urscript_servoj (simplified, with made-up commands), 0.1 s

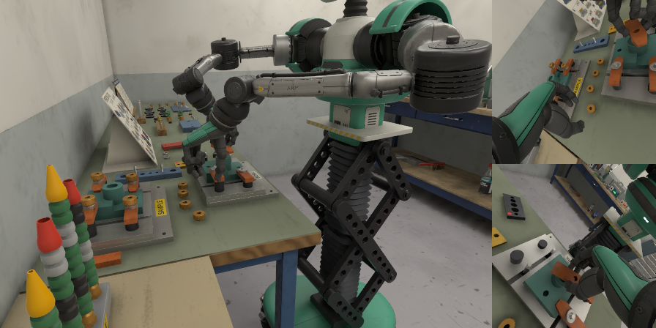R joints 90 24 -101 82 115 -106 -135, 395 -95 131, -1 0 -100, -97 -25 1, 21, tips 16 28 124, 24 64 125, 6 65 125, -10 43 56, -22 42 51. L joints 74 53 -82 103 79 -50 -1, 502 120 130, 0 0 -100, -64 77 0, 38, tips 15 -20 124, 23 -73 125, 6 -73 125, -10 -40 66, -21 -39 59. Torso joints 345. Base. Camera 668 753 381, -36 -87 -33, -92 39 -1
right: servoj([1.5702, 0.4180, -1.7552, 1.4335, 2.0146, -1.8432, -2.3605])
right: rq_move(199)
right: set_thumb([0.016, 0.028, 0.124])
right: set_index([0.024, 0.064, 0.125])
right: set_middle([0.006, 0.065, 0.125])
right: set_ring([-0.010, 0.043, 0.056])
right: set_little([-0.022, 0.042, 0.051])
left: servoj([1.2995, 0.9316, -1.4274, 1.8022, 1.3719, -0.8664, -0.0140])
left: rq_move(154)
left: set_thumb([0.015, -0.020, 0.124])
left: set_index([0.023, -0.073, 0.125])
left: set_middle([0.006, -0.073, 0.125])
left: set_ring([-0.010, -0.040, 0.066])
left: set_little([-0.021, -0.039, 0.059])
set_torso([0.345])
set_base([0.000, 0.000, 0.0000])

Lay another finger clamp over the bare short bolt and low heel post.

right: servoj([1.5711, 0.4148, -1.7548, 1.4319, 2.0157, -1.8449, -2.3578])
right: rq_move(239)
right: set_thumb([0.017, 0.045, 0.120])
right: set_index([0.023, 0.055, 0.122])
right: set_middle([0.006, 0.058, 0.122])
right: set_ring([-0.011, 0.042, 0.056])
left: servoj([1.2981, 0.9352, -1.4268, 1.8032, 1.3741, -0.8635, -0.0170])
left: rq_move(153)
left: set_index([0.023, -0.074, 0.125])
left: set_middle([0.006, -0.074, 0.125])
set_base([-0.001, 0.003, -0.0278])
